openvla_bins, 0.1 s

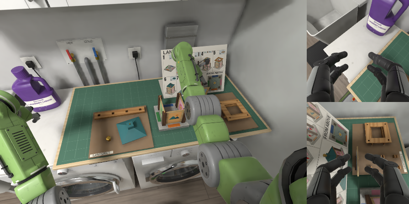R 270 -106 830, 57 47 68, 17 74 -65, 34, tips 19 -25 146, 18 25 146, -18 25 146, -18 -25 146. L -537 87 601, -47 29 84, 58 -62 54, 50, tips 18 33 146, 18 -33 146, -18 -33 147, -18 33 146. Base. Camera 711, 0 -66 -75

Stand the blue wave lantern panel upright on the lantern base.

128 128 128 128 128 128 69 128 128 128 128 128 128 128 128 128 128 128 128 128 128 128 128 128 128 100 128 128 128 128 128 128 128 128 128 128 128 128 128 128 128
